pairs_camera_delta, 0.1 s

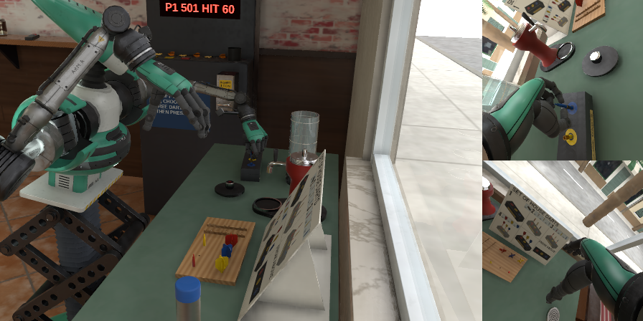R -131 -67 893, -2 93 36, 99 8 -14, 96, tips 15 -12 123, 21 106 124, 4 106 125, -13 107 122, -28 104 102. L 43 -10 1667, 5 91 41, -41 -36 84, 6, tips 18 -31 106, 20 -59 108, 7 -45 63, -10 -43 56, -22 -42 51. Base. Camera 669, 2 -93 -36

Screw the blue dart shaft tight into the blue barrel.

R: position x=+0 y=+0 z=+0 thumb thumb_x=+0 thumb_y=+0 thumb_z=+0 | L: position x=+0 y=-1 z=+1 rotation rx=+0.4 ry=-20.4 rz=-9.1 grip=+1 thumb thumb_x=+0 thumb_y=-1 thumb_z=+0 index index_x=-1 index_y=-3 index_z=+0 middle middle_x=+0 middle_y=+1 middle_z=+6 ring ring_x=+0 ring_y=+3 ring_z=+5 little little_x=+1 little_y=+2 little_z=+5 | base forward=+0 left=+0 turn_left=+0.0
